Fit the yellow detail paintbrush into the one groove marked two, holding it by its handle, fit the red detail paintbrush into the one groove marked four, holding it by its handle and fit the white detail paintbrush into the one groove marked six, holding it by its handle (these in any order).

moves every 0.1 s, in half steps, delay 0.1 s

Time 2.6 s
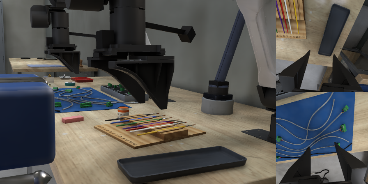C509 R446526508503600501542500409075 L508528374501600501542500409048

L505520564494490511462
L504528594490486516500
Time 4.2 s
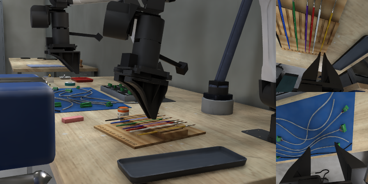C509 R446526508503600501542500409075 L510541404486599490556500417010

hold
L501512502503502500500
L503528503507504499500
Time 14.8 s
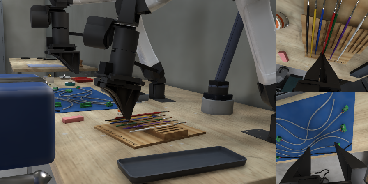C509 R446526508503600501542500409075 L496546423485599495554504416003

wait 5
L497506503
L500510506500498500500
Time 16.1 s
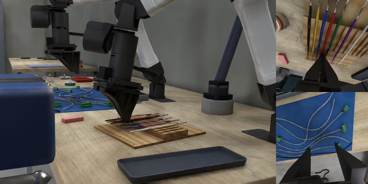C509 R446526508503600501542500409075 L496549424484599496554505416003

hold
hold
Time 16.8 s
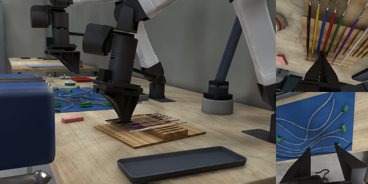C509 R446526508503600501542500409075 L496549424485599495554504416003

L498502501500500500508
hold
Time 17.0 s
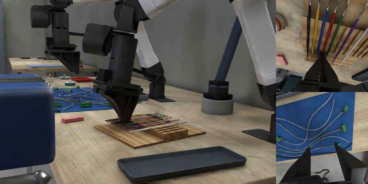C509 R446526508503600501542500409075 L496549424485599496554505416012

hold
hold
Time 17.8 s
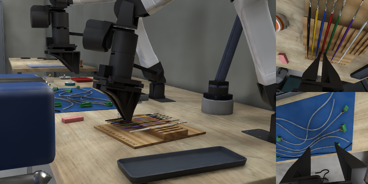C509 R446526508503600501542500409075 L498545423486599495554504416011

L547490428
L543506434
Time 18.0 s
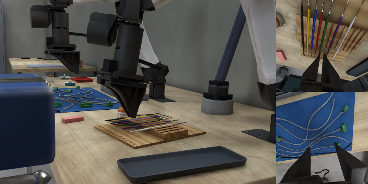C509 R446526508503600501542500409075 L501543417485599496554505416011

L533512453
L518510474
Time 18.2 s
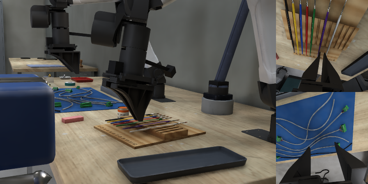C509 R446526508503600501542500409075 L504545412486599497554505416011

L508504488
hold
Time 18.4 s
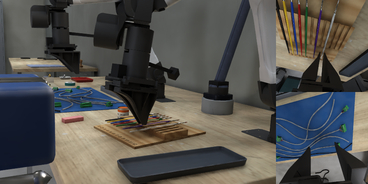C509 R446526508503600501542500409075 L505545410486599496554504416011

hold
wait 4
L500504497
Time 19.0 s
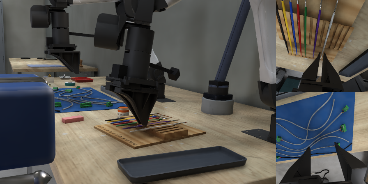C509 R446526508503600501542500409075 L505545410486599496554504416011

L502510496500500503500
L502516499
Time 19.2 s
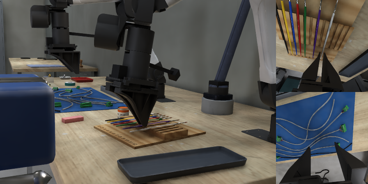C509 R446526508503600501542500409075 L506546410486599496554504416011

L502518499500500503500
L499514498
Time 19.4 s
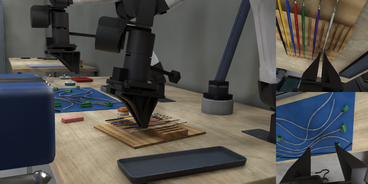C509 R446526508503600501542500409075 L506548410485599496554505416011

L498510501500500503500
L499506498
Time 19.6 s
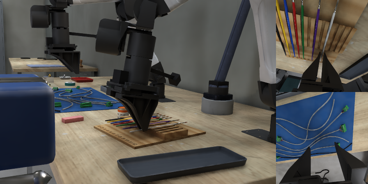C509 R446526508503600501542500409075 L505549410484599496554505416011

hold
L500504500
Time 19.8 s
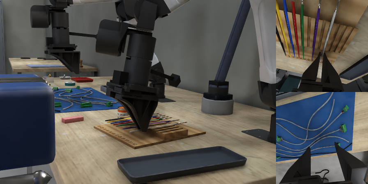C509 R446526508503600501542500409075 L505549410484599496554505416011

hold
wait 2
L502504499500500500489
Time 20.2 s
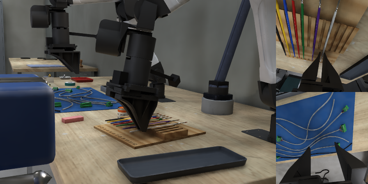C509 R446526508503600501542500409075 L505549410484599496554506416011

hold
hold
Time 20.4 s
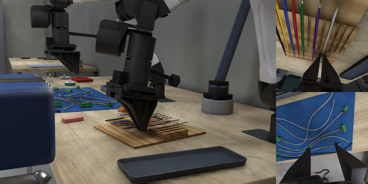C509 R446526508503600501542500409075 L505549410484599496554506416002

hold
hold
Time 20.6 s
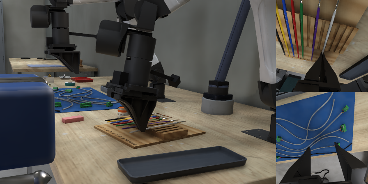C509 R446526508503600501542500409075 L505549410484599496554506416002

hold
L500492500
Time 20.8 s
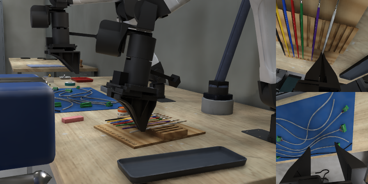C509 R446526508503600501542500409075 L505549410484599496554506416002

L499474498
L494462505498498501500
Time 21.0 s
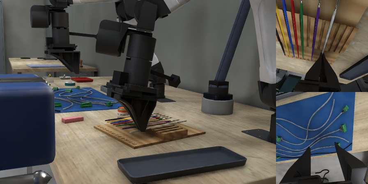C509 R446526508503600501542500409075 L505549410484599496554505416002

L484462519
L474474531
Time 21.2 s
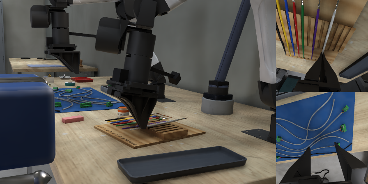C509 R446526508503600501542500409075 L505546411485599496554505416002

L466490540
L467504539498500501500
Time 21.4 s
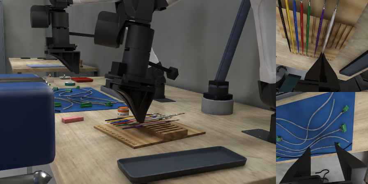C509 R446526508503600501542500409075 L503544413483599496554505416002

L479512528
L490512516
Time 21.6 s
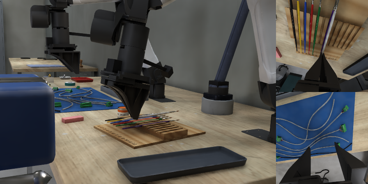C509 R446526508503600501542500409075 L500544417483598495554505416002

hold
hold
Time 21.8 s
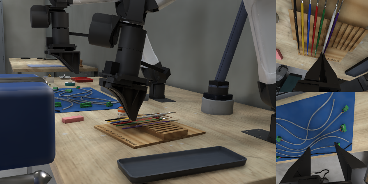C509 R446526508503600501542500409075 L500545418484599495554505416002

hold
hold
hold
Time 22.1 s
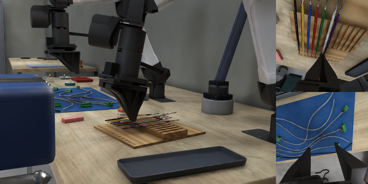C509 R446526508503600501542500409075 L500545418484599495554505416002

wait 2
L498506504500500500500
L500512506499502498500
L500516506
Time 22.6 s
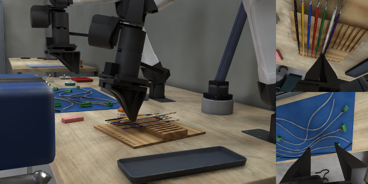C509 R446526508503600501542500409075 L500546418484599495554505416002

L502518506500500497500
L503518503500500497500
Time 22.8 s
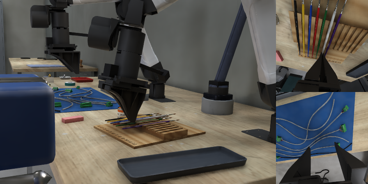C509 R446526508503600501542500409075 L500547419484599495554505416002

L503520503
L501518502
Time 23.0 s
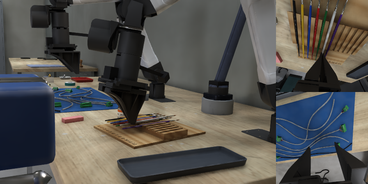C509 R446526508503600501542500409075 L500548419484599495554504416002

L501514502
hold
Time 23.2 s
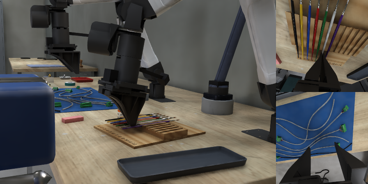C509 R446526508503600501542500409075 L500549419484599495554504416002

hold
L501506502
L498504501500500500500
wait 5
L498502501500500500510
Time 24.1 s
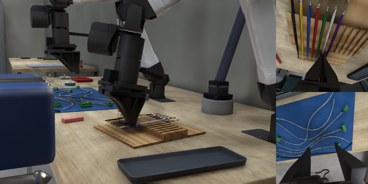C509 R446526508503600501542500409075 L500549419484599495554504416002

L498502501500500500509
hold
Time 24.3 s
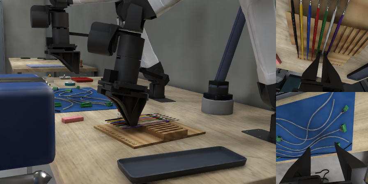C509 R446526508503600501542500409075 L500549419484599495554505416011

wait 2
L500490500
L500470500500500503500
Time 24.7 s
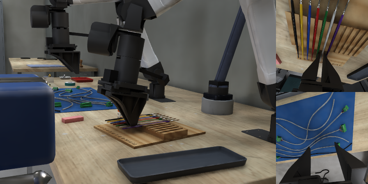C509 R446526508503600501542500409075 L500549419485599495554504416011

L504446505
L508424506497500505500
